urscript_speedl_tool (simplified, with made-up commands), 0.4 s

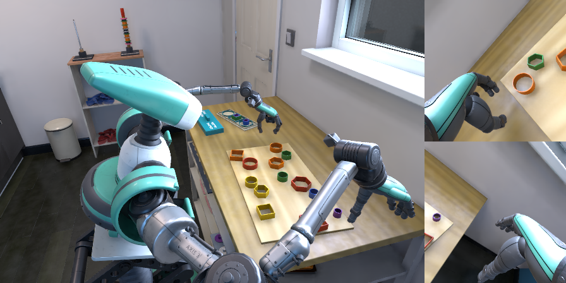R 359 502 505, 0 100 0, 97 0 25, 96, tips 15 -12 123, 21 106 124, 4 106 125, -13 107 122, -28 104 102. L 228 625 1171, -1 100 -1, -100 -1 6, 49, tips 15 -15 124, 24 -79 125, 7 -78 125, -10 -40 66, -21 -39 59. Base. Camera 696, -2 50 87, 100 5 0

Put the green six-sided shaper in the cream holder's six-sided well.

right: speedl(in_tool([0.000, 0.000, 0.000, 0.00, 0.00, 0.00]), a=5)
right: rq_move(0)
right: set_thumb([0.000, 0.000, 0.000])
right: set_index([0.000, 0.000, 0.000])
right: set_middle([0.000, 0.000, 0.000])
right: set_ring([0.000, 0.000, 0.000])
right: set_little([0.000, 0.000, 0.000])
left: speedl(in_tool([0.205, -0.099, 0.004, 0.00, -0.01, 0.18]), a=5)
left: rq_move(126)
left: set_thumb([0.000, 0.000, 0.000])
left: set_index([0.000, 0.000, 0.000])
left: set_middle([0.000, 0.000, 0.000])
left: set_ring([0.000, 0.000, 0.000])
left: set_little([0.000, 0.000, 0.000])
set_base([0.000, 0.000, 0.000])
